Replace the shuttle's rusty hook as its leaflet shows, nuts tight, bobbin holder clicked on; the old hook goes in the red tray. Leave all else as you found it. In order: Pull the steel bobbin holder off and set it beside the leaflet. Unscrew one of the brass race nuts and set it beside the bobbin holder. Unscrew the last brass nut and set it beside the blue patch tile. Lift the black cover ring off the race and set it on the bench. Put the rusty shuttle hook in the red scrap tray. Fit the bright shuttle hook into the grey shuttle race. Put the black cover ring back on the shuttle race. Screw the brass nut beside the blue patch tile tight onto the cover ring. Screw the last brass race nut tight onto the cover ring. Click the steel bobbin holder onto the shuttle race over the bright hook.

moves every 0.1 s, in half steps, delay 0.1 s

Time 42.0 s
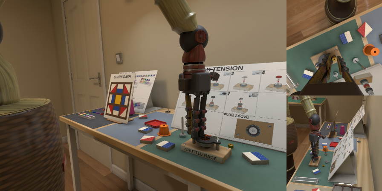C507 R537545378500600500459500591018e471395364

hold
hold
hold
R499496498500450500500
R499496498502400499500
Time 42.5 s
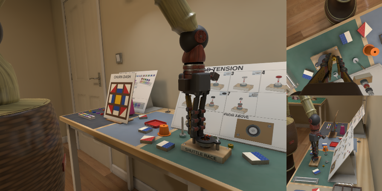C507 R537545378500600500459500591013e472395364

R499496498502380499500
R499496498502378499500
R499496498500378500500
R499496498501378502500
R499496498501378502500
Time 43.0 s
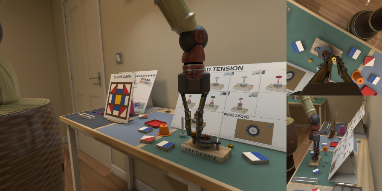C507 R537545378500600500401500514013e471395364

R499496498503378501500
R499496498502378499500
R500496500502378499500
R500496500500378500500
R500496500500380500500
